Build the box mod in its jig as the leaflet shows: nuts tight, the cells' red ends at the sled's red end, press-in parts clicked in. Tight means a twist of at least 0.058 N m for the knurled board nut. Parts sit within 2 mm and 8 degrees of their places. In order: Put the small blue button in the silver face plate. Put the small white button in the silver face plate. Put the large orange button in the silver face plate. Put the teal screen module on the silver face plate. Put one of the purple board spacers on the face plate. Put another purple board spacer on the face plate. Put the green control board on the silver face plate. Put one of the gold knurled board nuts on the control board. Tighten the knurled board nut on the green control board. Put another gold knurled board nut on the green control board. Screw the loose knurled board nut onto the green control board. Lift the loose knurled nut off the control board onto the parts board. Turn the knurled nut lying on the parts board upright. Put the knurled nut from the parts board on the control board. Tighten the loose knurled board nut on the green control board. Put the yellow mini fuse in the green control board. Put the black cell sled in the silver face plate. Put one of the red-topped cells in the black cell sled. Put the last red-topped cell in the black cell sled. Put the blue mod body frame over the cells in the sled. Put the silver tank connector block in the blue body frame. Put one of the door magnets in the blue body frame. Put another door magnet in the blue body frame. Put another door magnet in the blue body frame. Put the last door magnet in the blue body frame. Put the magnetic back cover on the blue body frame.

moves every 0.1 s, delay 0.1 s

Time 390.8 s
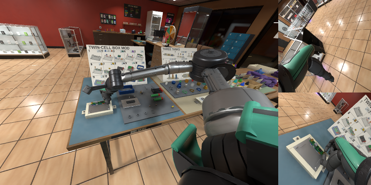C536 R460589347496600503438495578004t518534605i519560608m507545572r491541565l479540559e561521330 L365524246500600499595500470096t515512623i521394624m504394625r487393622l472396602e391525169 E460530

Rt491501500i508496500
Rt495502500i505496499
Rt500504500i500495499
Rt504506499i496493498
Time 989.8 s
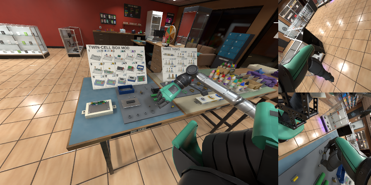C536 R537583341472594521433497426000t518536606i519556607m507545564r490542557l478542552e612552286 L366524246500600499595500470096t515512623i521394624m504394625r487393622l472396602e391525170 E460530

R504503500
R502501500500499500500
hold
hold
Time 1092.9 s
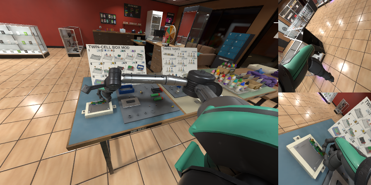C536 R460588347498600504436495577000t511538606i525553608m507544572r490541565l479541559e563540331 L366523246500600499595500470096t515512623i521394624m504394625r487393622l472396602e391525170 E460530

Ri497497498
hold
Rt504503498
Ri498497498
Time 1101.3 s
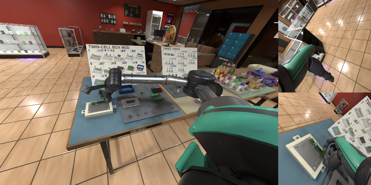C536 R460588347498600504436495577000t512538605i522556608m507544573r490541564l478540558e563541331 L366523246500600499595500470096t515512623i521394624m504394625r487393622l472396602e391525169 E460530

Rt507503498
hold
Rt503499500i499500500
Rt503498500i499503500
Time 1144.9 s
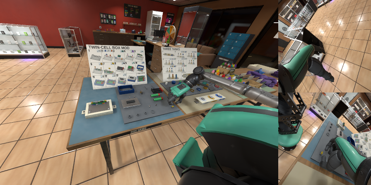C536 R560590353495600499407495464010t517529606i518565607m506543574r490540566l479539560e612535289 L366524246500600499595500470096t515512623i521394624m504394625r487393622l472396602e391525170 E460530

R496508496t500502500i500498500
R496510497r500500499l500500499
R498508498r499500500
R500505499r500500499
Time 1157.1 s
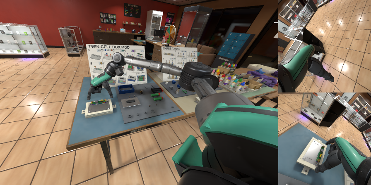C536 R455580345497600492406494466070t516489623i515605623m506544574r490540566l479539559e557533332 L366523246500600499595500470096t515512623i521394624m504394625r487393622l472396602e391525170 E460530

Rt499499500
R501499500t499505502i500494502
R508496504501500500500t500510503i500490503
R518492510t500505501i500494501e514495497
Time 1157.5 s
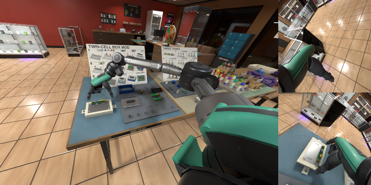C536 R455580345497600492406494466071t515489623i515604624m506544574r490540566l479539560e557533332 L366523246500600499595500470096t515512623i521394624m504394625r487393622l472396602e391525170 E460530

R532492518501500500500t500504501i500495501e524495494
R544494523501500500500t500513502i500485502m500499498r500501498l500500498
R550496526501501500500t500501500i499500500m500499500r500501500l501500500
R550498526t500507501i500493501m500500499r500500499l500500499
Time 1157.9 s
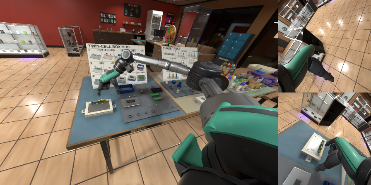C536 R470576353497600494406495466050t515501626i515590627m506544573r490540565l479539559e569532329 L366523246500600499595500470096t515512623i521394624m504394625r487393622l472396602e391525170 E460530

R550500526t500513501i501487500m500500497r500500497l500501498
R550501527501500499500t500494499i500505499m500500501r500500501l500500501
R550501527t500495499i500506499r500500501l500500501
R550502527501500500500t500489497i500514498e517497491
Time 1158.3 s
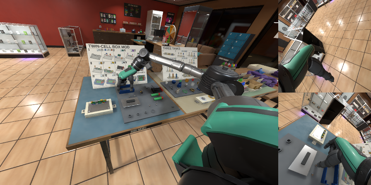C536 R488576363496600495406495467041t515508627i515583627m506543572r490540564l479539558e577534326 L366523246500600499595500470096t515512623i521394624m504394625r487393622l472396602e391525170 E460530

R550503527501501500500i500506499r500500501l500500501
R549503526t500497499
R549504526
R549505527501500499500
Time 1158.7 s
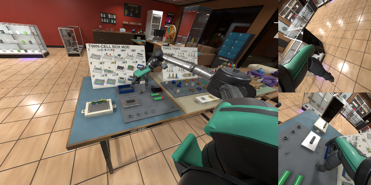C536 R508577375496600496406495468058t515497624i515597626m506543574r490540566l478539560e583534323 L366523246500600499595500470096t515512623i521394624m504394625r487393622l472396602e391525170 E460530

R550506527
R549507526501500500500
R544508523501501500500
R537509520502501499500
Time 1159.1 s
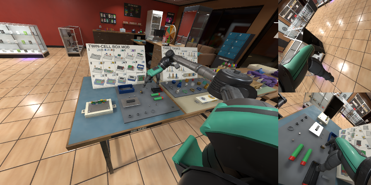C536 R529580386496600497406495468059t515496624i515597626m506543574r490540566l478539560e583534322 L366523246500600499595500470096t515512623i521394624m504394625r487393622l472396602e391525170 E460530

R527509515
R517508510
R509505504
hold
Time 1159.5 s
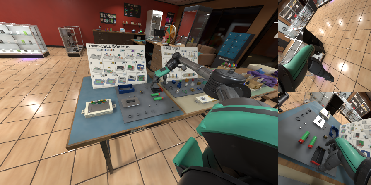C536 R541584393496600499405496468059t515496624i515597626m506543574r490540566l478539560e580536324 L366523246500600499595500470096t515512623i521394624m504394625r487393622l472396602e391525170 E460530

R500500500
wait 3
R500499500
hold
hold
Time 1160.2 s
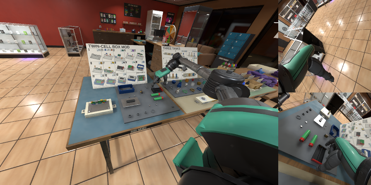C536 R541584393496600499405496468059t515496624i515597626m506543574r490540566l478539560e580536324 L366523246500600499595500470096t515512623i521394624m504394625r487393622l472396602e391525170 E460530

hold
R499505497
R498510495t500502500i500498500
R499511496t500503501i500497501l500500499
R500509498t500509501i500492501m500500498r500500498l500500498
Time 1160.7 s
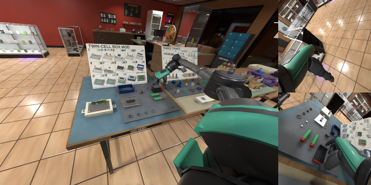C536 R541587392497600499405496468057t515498625i515596626m506543574r490540566l478539560e582536324 L366523246500600499595500470096t515512623i521394624m504394625r487393622l472396602e391525170 E460530

R500506499t500501500i500499500m500501500r499500500l501500500
R500502500t500506500i500495500m500500499r500500499l501500499
Rt500511500i500489500m500500497r500500497l501501498
Rt500510500i500491500r500500497l501500497
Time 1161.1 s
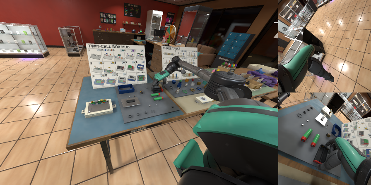C536 R541589392496600499405496468048t515504625i515590626m506544573r490540565l479539558e582537324 L366523246500600499595500470096t515512623i521394624m504394625r487393622l472396602e391525170 E460530

Rt501514500i501487500m500500497r500500497
Ri501487500m500500497r500500497l500500498
Rt500516499i501484500m500500497l500500498
Rm500500497r500500497l500500498
Rm500500497r500500497l500501498
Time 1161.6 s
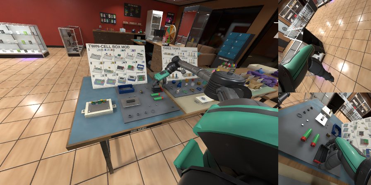C536 R541589392496600499405496468047t515505625i515589626m506544568r490540561l479539555e582537324 L366523246500600499595500470096t515512623i521394624m504394625r487393622l472396602e391525170 E460530

Rm500500497l500501498
hold
R500496500t501516500m500501498r500501498l500501498
R499492499
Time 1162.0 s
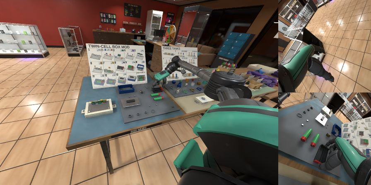C536 R541589392496600499405496468047t515505625i515589626m506544565r490540558l479540552e582537324 L366523246500600499595500470096t515512623i521394624m504394625r487393622l472396602e391525170 E460530

R491488494
R482487488m500501499r499502499
R470487481
R462488476
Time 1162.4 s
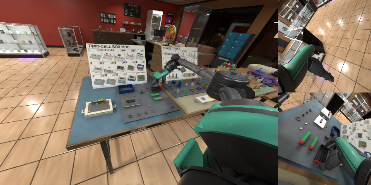C536 R536584389497600499405496468048t515505625i515589626m506545563r490542556l478541551e585536321 L366523246500600499595500470096t515512623i521394624m504394625r487393622l472396602e391525170 E460530

R457489473500499501500e509495494
R456491472
R456492472
R456494472
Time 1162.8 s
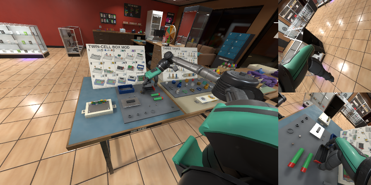C536 R521580379496600499405496468048t515505625i515589626m506545563r490543556l478541551e587535320 L366523246500600499595500470096t515512623i521394624m504394625r487393622l472396602e391525170 E460530

R456494472500499500500
R456494472
R456495472
R456495472
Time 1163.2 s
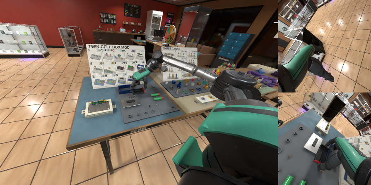C536 R500578366497600499406497467048t515505625i515589626m506545563r490543556l478541551e584535322 L366523246500600499595500470096t515512623i521394624m504394625r487393622l472396602e391525170 E460530

R455495472e484495510
R456496472
R456497472500499501500
R456498471
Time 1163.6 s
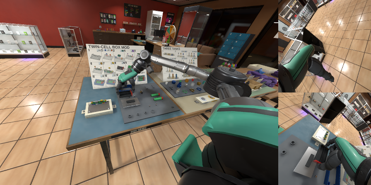C536 R484577355497600499406497467048t515505625i515589626m506545563r490543556l478541551e579533325 L366523246500600499595500470096t515512623i521394624m504394625r487393622l472396602e391525170 E460530

R456499472t502516500l500501500
R457500472e472495511
R461501475
R468502479
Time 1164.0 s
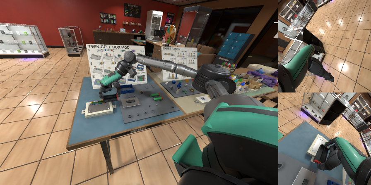C536 R466576343497600499406496466048t516505625i515589626m506545563r490543556l478542551e569532329 L366523246500600499595500470096t515512623i521394624m504394625r487393622l472396602e391525170 E460530

R477504485500499501500
R486506491
R494510496
R499514498
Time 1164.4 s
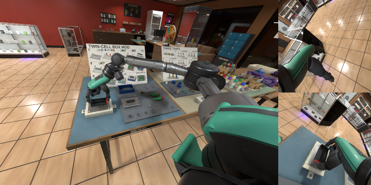C536 R456578336496600499406496465048t516505625i515589626m506545563r490543556l478542551e561532332 L366523246500600499595500470096t515512623i521394624m504394625r487393622l472396602e391525170 E460530

R500510500
hold
R500500500
hold
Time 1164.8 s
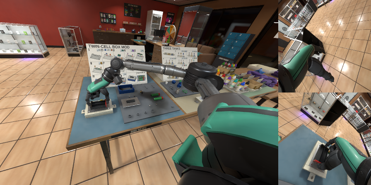C536 R455582336496600499406496465048t516505625i515589626m506545563r490543556l478542551e561533332 L366523246500600499595500470096t515512623i521394624m504394625r487393622l472396602e391525170 E460530

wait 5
R500500500500500499500
R500502500
R499503500500499499500
R500504500
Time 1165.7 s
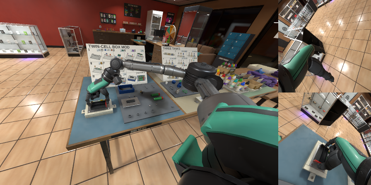C536 R455582336497600499406497465048t516505625i515589626m506545563r490543556l478542551e560533332 L366523246500600499595500470096t515512623i521394624m504394625r487393622l472396602e391525170 E460530

R500503500
R500502500
R500502500t500516500
R500502500
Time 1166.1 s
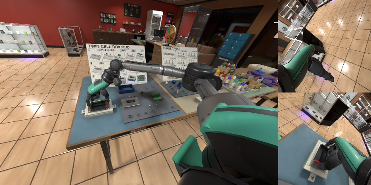C536 R455584336497600499407497464048t516505625i515589626m506545563r490543556l478542551e560534332 L366523246500600499595500470096t515512623i521394624m504394625r487393622l472396602e391525170 E460530

R500502500
R500501500
R501501500
R501502500
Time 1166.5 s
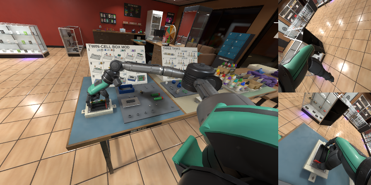C536 R455585336497600499407497464048t515505625i515589626m506545563r490543556l478542551e560534332 L366523246500600499595500470096t515512623i521394624m504394625r487393622l472396602e391525170 E460530

hold
R500500500
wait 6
R500502500t501525498i502475498
R500504500t501531497i502470497
R500505500t501532496i502468496
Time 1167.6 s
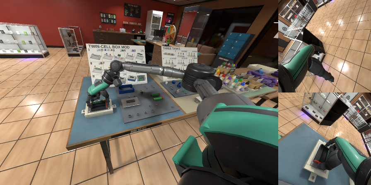C536 R455585336497600499407497464048t515505625i515589626m506545563r490543556l478542551e560534332 L366523246500600499595500470096t515512623i521394624m504394625r487393622l472396602e391525170 E460530

R500507500t501533495
R500509500
R500510500
hold
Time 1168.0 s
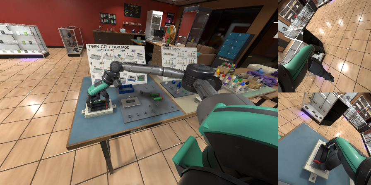C536 R455585336497600499407497464047t515505624i514588626m506545563r490543556l478542551e559535332 L366523246500600499595500470096t515512623i521394624m504394625r487393622l472396602e391525170 E460530

hold
R501511501
R501512501
R501512501
